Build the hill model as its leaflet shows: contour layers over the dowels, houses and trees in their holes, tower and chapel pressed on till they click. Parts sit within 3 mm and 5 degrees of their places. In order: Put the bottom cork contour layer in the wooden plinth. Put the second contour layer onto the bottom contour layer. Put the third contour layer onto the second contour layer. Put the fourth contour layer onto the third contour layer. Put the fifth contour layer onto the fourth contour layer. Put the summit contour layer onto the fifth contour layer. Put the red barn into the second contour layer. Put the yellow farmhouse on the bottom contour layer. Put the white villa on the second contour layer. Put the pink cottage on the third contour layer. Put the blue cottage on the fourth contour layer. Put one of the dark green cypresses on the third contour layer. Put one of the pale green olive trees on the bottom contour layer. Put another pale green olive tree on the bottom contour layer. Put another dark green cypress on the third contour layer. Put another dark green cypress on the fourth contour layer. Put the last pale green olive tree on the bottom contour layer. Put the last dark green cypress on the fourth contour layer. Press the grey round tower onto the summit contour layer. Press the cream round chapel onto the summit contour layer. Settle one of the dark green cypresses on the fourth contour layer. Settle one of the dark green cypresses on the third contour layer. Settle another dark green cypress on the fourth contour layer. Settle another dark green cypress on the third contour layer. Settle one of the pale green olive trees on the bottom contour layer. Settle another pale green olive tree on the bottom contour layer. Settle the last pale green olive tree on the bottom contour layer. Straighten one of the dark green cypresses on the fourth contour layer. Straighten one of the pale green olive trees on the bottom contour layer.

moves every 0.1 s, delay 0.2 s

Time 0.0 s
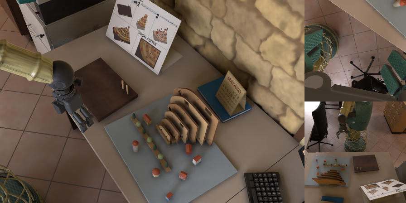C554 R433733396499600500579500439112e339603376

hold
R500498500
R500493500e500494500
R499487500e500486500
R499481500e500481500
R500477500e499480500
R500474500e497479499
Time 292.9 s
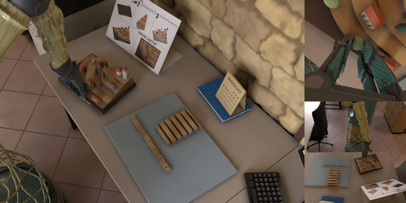C554 R418790470515598512594490469022e423623417

R502500499500500506500
R501500499500500502510
R499500500500500500509
hold
hold
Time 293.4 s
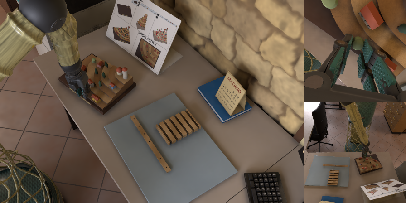C554 R418790470504599511595500469031e432626409

R501500500
hold
hold
hold
hold
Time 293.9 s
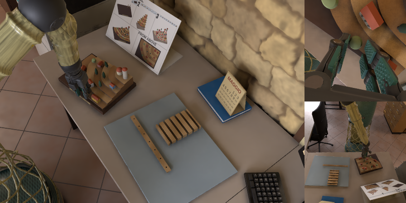C554 R419790470504599512595500469031e432626409

R499500500499500496500
R498500501497500492500
R496499502496500491500e468490529
R497499502497500492500e472493524
R499500500498500495500
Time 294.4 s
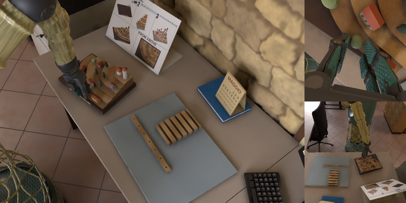C554 R418790471513599508595490469031e422623418

hold
hold
R499500500500500500469
hold
hold
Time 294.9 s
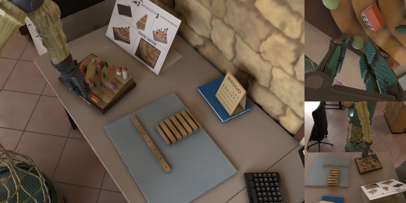C554 R417790471517598507594485469022e417622422

hold
hold
R501500500501500503500
R501500500502500505500
R502500499503499506500
R502500499502500506500
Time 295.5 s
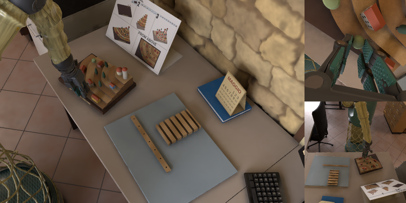C554 R418790471513599509595491469022e421622419

R502500499502500506500
R502500499502500505500
hold
R500500500501500501510
R500500500500500500509
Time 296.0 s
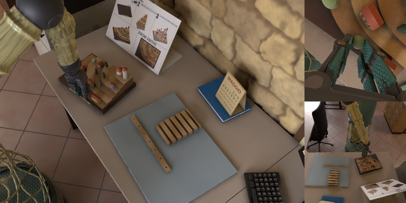C554 R419790470504599512595500469022e432626410

hold
hold
hold
hold
hold
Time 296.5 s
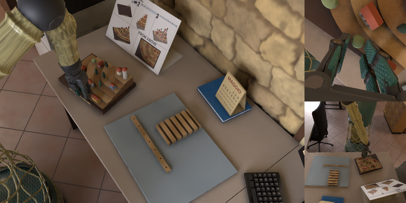C554 R419790470504599512595500469031e432626410

R500500502496500500500
R500499503493500501500
R500499503491500501500
R500499502491500501500
R499499501
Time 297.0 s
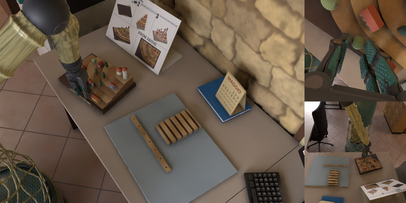C554 R419789471503600501595497469031e435630408

hold
hold
R500500500500500500469
hold
hold
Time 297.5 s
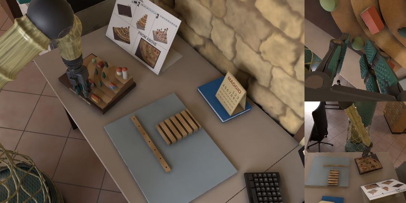C554 R419789472503600498595497469022e436631408

hold
hold
R499501499502500500500
R499501498505500500500
R499501498506500499500
R500501498505500499500
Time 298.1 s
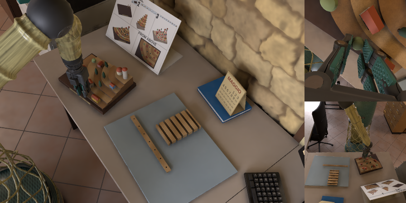C554 R419789471503600504595498469022e436630408

R500501499505500499500
R500501499505500500500
R499498499503500500500
R499495499
R500491500
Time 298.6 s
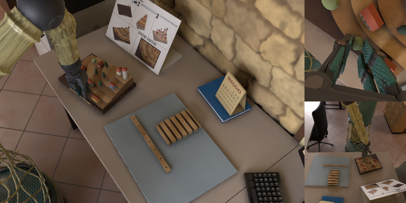C554 R418789470504599511595500469022e431625410

R500489500
R500491500
R500494500
R500497500
hold
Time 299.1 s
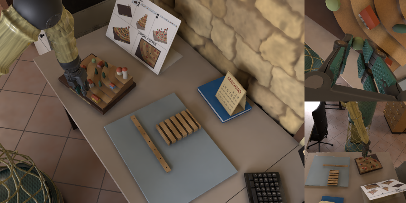C554 R419785470504599511595500469022e431622407

hold
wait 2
R499501500
R499503500500500499500
R500505500e496501507
R500505501500500498500e497502507
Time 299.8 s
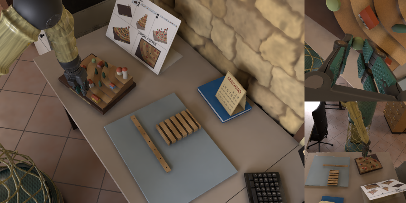C554 R418785470504599511595499469022e430622408

R500505500e495502508
R500505500e495502507
R500504501e497502505
R500504500
R500504500
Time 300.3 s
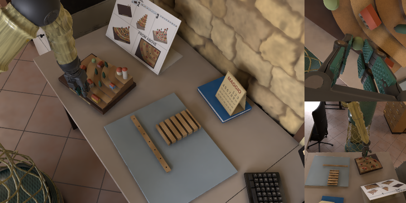C554 R418788470506599511595498469022e428623412

R500504500
R500503500499499500510
R500501500499499500509
R500501500500500500500
hold
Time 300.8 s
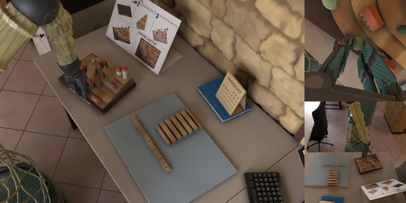C554 R418790470506599510595497470025e429625413

hold
hold
hold
R500496500
R500491500
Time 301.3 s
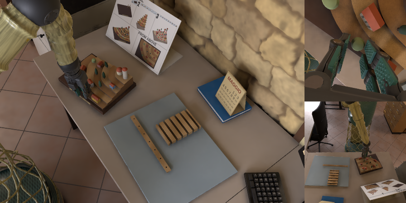C554 R418790470506599511595497470031e428625413

R499485501
R499481503
R497480510502500500500e500490490
R494482518503500499500e496491497
R491486530505500499500
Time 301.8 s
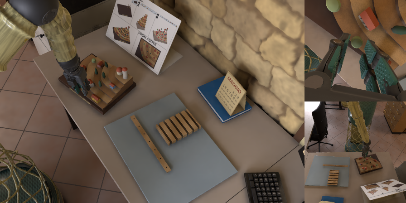C554 R418782472506599512595498470031e428620408

R489493538506500499500
R489501539506500499500
R490506534506500500500e482506525
R493508523505500500500e486507520
R496508514e489505516
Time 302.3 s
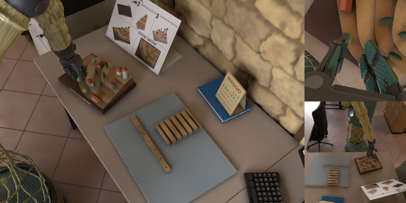C554 R412779491508597522595499469031e420620418

R498505507e493502510
Re497500503
Re498499500
Re499499500
Re499499500
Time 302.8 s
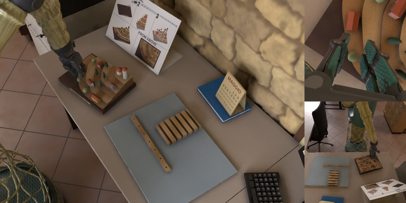C554 R411782495508597524595500469031e417621422

Re500500500
hold
R501500498503500499500e502499498
R500502496506500499500e507501494
R499503495508500500500e519507486
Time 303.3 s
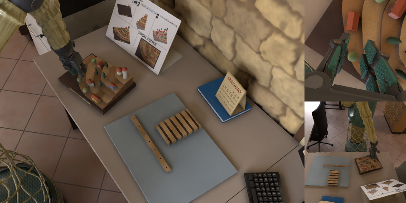C554 R411782495508597525595500469031e418621422

R499503495508500499500e534515476
R499503495509500499500e544523469
R500504496509500499500e548532464
R500506497509500500500e547538463
R500508498507500500500e534533474
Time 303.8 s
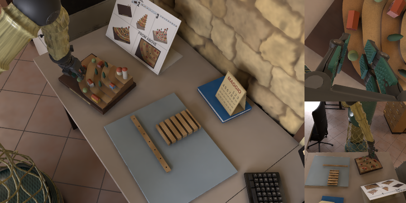C554 R411783492509592539595503470031e436631409

R500510500e519524489
R500509502e509515497
R499507502501500500500e504509500
R500504501e501505501
Re501502500
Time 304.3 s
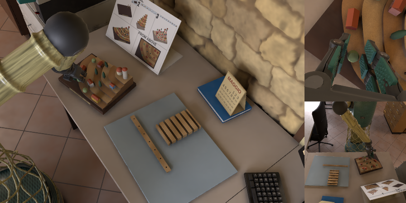C554 R411788492510588546595505470031e446642403

hold
R499500500500500500469
hold
hold
hold
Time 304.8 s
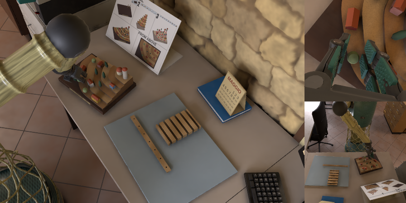C554 R411788492510588547595506470022e446643403

R500500500498500500500
R500500502495500500500
R500500503493500500500
R499500503492500500500
R500500503492500500500
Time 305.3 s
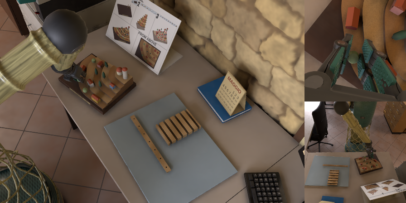C554 R411789493509591541595504470021e439637409

R500500503492500500500e456476534
R501500503493500500500e457481531
R501500502493500501500e460485528
R500499503494500500500e467490522
R500499503496500500500e479494514
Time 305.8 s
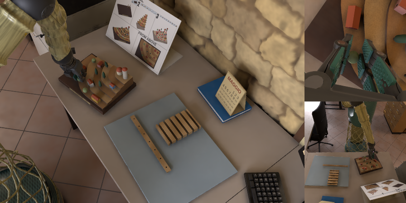C554 R411789494508595529595501470021e416625426

R500499502499500500510e492498505
Re498499501
hold
R500500500
hold
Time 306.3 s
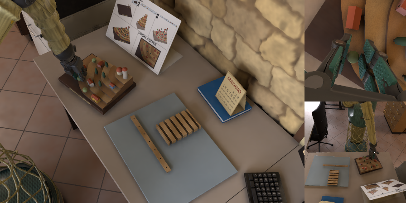C554 R411789495508597525595500470031e411624430

hold
hold
hold
hold
hold
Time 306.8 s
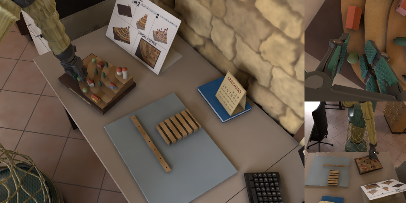C554 R411789495508597525595500470031e410624430

hold
R500500500498500499500
R500500500497500499500e515506492
R500500500497501499500e517508491
R499501501497500499500e514508493
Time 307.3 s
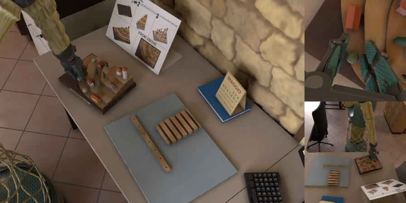C554 R411789495509597522595498470032e413625428

Re508505496
hold
hold
R500500499500500500468
hold
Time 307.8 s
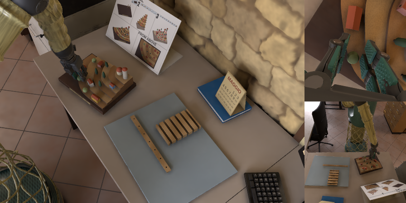C554 R411789495510598520595496470032e417627426

hold
hold
hold
R500500500501500500500
hold
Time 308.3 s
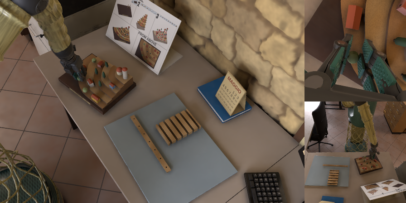C554 R411789495510598520595496470021e417627426

R500499500501500501500e505501496
R500499500502500501500e511503493
Re512504492
R500500499502500501500e510504493
Re506502495
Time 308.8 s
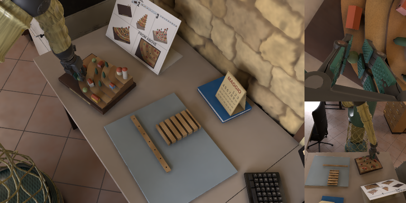C554 R411789495509597523595498470021e420628424

R500500499501500500500
hold
R500500500500500500510
hold
hold
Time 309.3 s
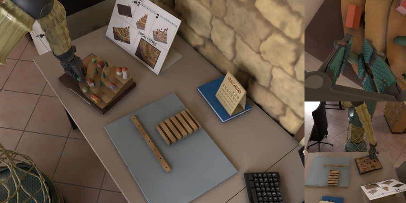C554 R411789494508597524595499470030e421628423

hold
hold
hold
R500499500500500500468
hold
hold
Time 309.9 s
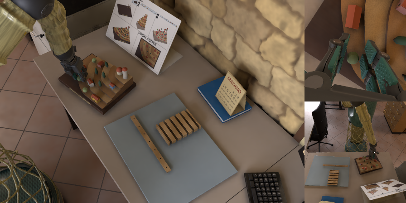C554 R411789494508597524595499470027e421628423

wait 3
R500500499
hold
hold
R500500499
hold
R500500499
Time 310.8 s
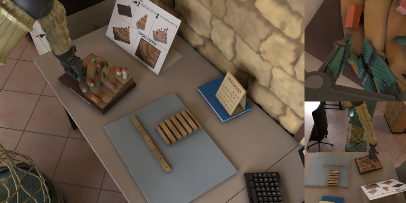C554 R411789494508597524595499470022e421628423

hold
R500500499
hold
hold
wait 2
R500500500500500500510
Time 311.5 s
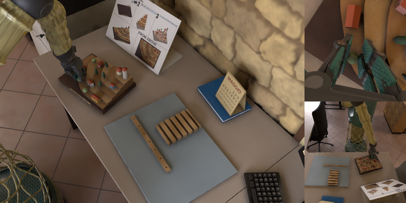C554 R411789494508597524595499470022e421628423

hold
hold
hold
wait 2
R499496500
R499491500
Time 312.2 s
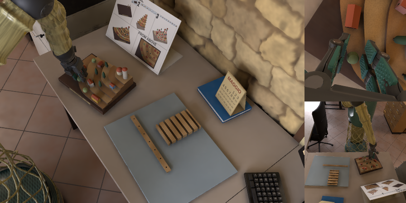C554 R411789494508597524595499470032e421628423

R500485500500501500500
R500482501500502500507e505491488
R501483503500504501500e506493488
R502486504500507502500e504495491
R503489507499511502500e503498495
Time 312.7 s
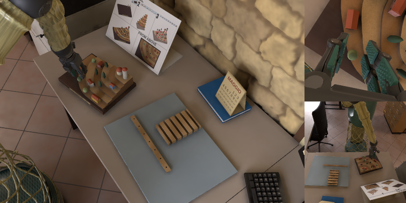C554 R412781494509597524594500466039e423623419

R504493508499515502500e501501500
R505496509499517503500
R504497510499517503500
R505497510499518502500
R504498509499518502500
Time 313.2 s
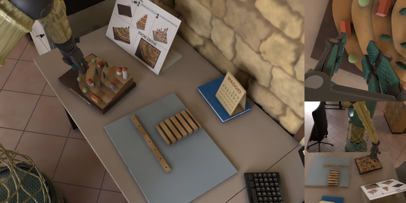C554 R414777499510598519581503442039e423624418

R505498510499517503500
R505500510499517503500e502508504
R506500509499518503500e501507505
R505500509499518503500e499506506
R504500510499517502500e498506507
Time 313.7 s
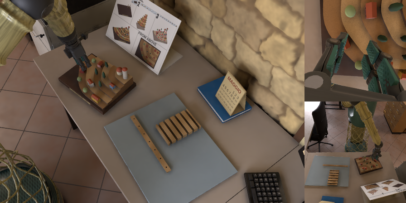C554 R417777504510599513556505417039e422627421

R504500510499517502500
R505500510499517503500
R505500509499518503500
R505500509500518502500
R504500510500517502500e499507505
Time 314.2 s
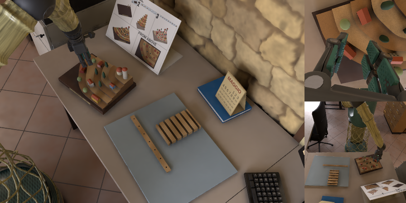C554 R419777510509599507521505402039e421630425

R504500510499517503500e501509504
R506500509499518503500e499508506
R505500509499518503500e499507506
R504501510499517503500e499508507
R504503510499517502500e498509508
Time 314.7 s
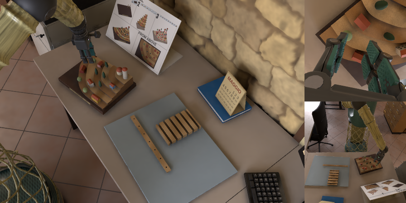C554 R422777516505600503487503401039e421634428

R505505509499517502500
R504507509499516503500
R503507508500515502500
R503507507500512501500
R503504505500508501500
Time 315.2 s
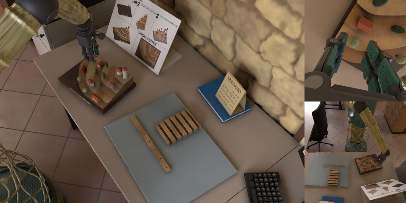C554 R424780520501600500460500408039e420640432

R501502502
hold
R499500500500500500500
hold
hold
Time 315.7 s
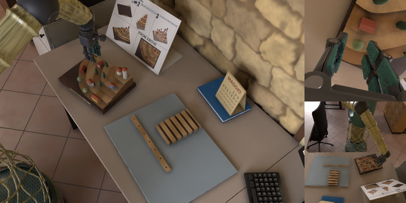C554 R424781521500600499453499412039e420642434

R500502499
R500504499
R500506499
R500508500
R500509500
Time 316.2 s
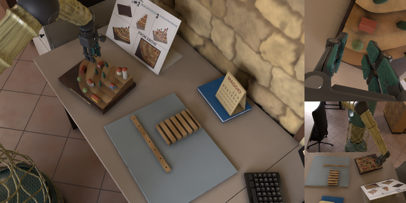C554 R425784521500600499453499412039e420643434

R500509500
R500507500
R500505500
hold
R500501500
